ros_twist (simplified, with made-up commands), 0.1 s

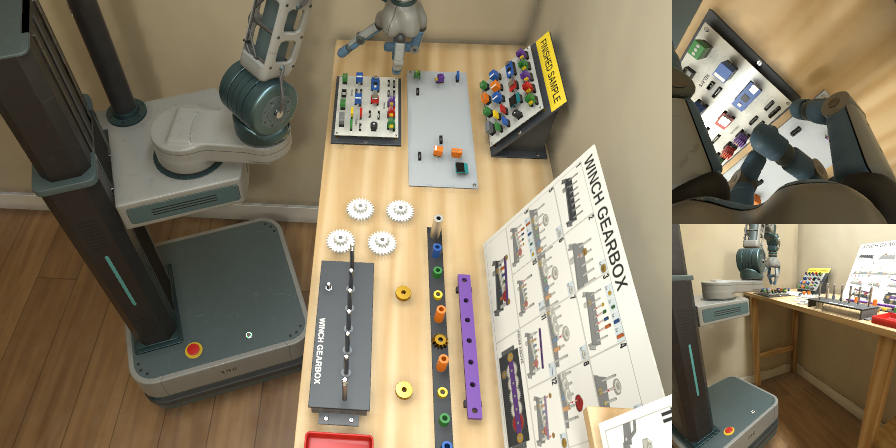R 561 95 872, -1 0 -100, 93 -36 -1, 84, tips 0 -126 136, 22 0 157, 0 -23 110, -22 0 157. Base. Camera 113 -912 1725, 17 57 -81, 96 -29 -1

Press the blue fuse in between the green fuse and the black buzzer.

twist: {linear: {x: 0.273, y: -0.056, z: 0.008}, angular: {x: 0.00, y: 0.00, z: 0.00}}
gripper: {position: 0.084}
thumb: {thumb_x: 0.000, thumb_y: 0.000, thumb_z: 0.000}
index: {index_x: 0.000, index_y: 0.000, index_z: 0.000}
middle: {middle_x: 0.000, middle_y: 0.000, middle_z: 0.000}
ring: {ring_x: 0.000, ring_y: 0.000, ring_z: 0.000}
cmd_vel: {linear: {x: 0.000, y: 0.000}, angular: {z: 0.00}}
